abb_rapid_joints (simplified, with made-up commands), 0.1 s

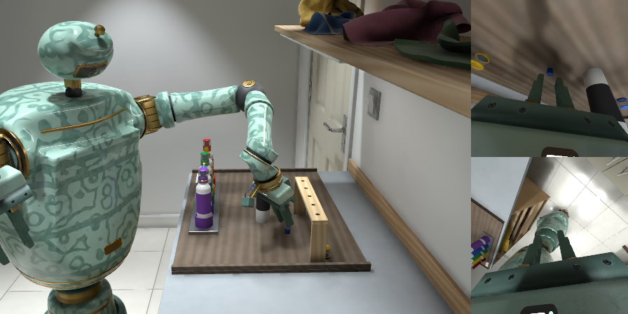R joints 105 94 -66 133 -103 124 14, 299 -342 214, 6 26 -96, -20 -94 -26, 32. L joints 111 38 -114 106 -137 104 -84, 518 252 51, 20 36 -91, -87 50 0, 24. Torso joints 303. Base. Camera 900 -699 570, -46 83 -32, 87 48 0
T_ROB_R: MoveAbsJ [104.9,93.8,-65.5,132.8,-102.7,123.8,14.2], v10, fine, tool0;
T_ROB_R: g_MoveTo 31.7;
T_ROB_L: MoveAbsJ [111.3,38.2,-114.2,105.6,-136.9,104.4,-84.5], v10, fine, tool0;
T_ROB_L: g_MoveTo 23.6;
Set_torso [303.5];
Set_base [0.0,0.0,0.0];

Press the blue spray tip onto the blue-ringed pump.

T_ROB_L: MoveAbsJ [109.7,38.3,-114.7,104.7,-137.8,102.8,-84.2], v100, fine, tool0;
Set_base [0.0,0.2,0.0];
